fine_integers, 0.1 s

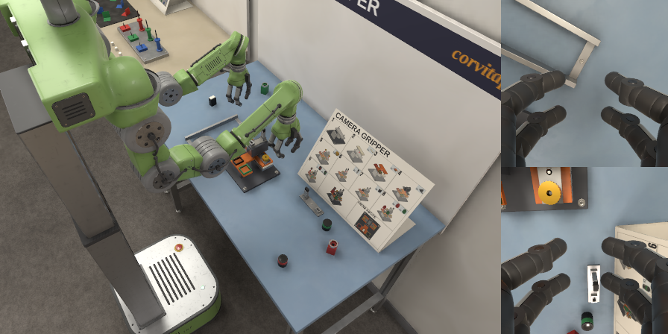R 544 -170 176, 2 1 -100, 100 -1 2, 30, tips 19 -23 146, 18 23 146, -18 23 147, -18 -22 146. L 580 190 140, 0 0 -100, 89 45 0, 34, tips 18 25 146, 18 -25 146, -18 -25 146, -18 24 146. Base. Camera -48 -881 1174, 34 54 -77, 84 -55 -1
54446,-17028,17642,22234,22019,330,2954,1870,-2252,14617,1842,2303,14639,-1842,2297,14674,-1842,-2196,14634,58035,19042,13985,16480,26736,-37,3365,1827,2493,14614,1842,-2473,14637,-1842,-2499,14632,-1842,2434,14641,0,0,0

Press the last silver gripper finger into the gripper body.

55170,-21501,15536,22180,22110,193,2965,1872,-2322,14591,1842,2375,14642,-1842,2321,14690,-1842,-2196,14606,58016,19067,13963,16484,26744,-28,3384,1855,2457,14581,1842,-2463,14642,-1842,-2449,14563,-1842,2409,14579,2,2,-1
